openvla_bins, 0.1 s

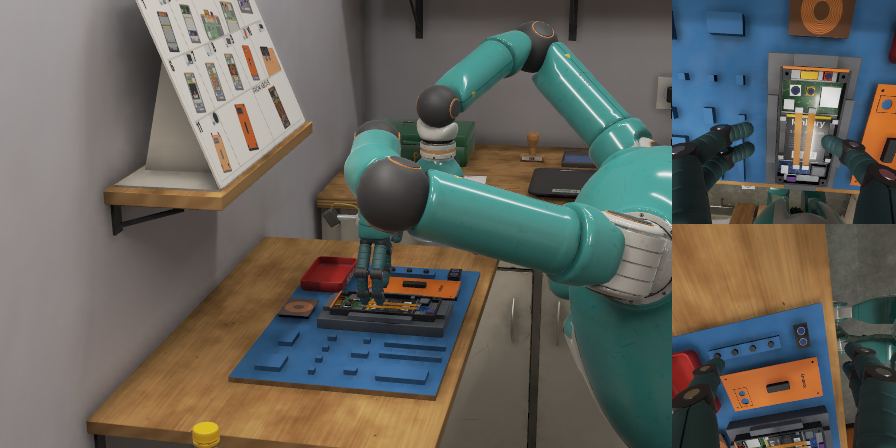R 176 26 1943, 2 95 31, 91 10 -39, 126, tips 0 -75 146, 12 74 147, -12 74 147. L 65 104 1748, 1 96 28, 23 -27 93, 70, tips 0 49 141, 12 -39 140, -12 -39 140. Base. Camera 1602, -2 -95 -30

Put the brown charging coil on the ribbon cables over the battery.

128 128 128 128 128 128 255 128 128 128 128 128 128 128 128 128 111 123 137 129 129 128 131 128 130 129 128 128 128 128 128 128 128 128 128
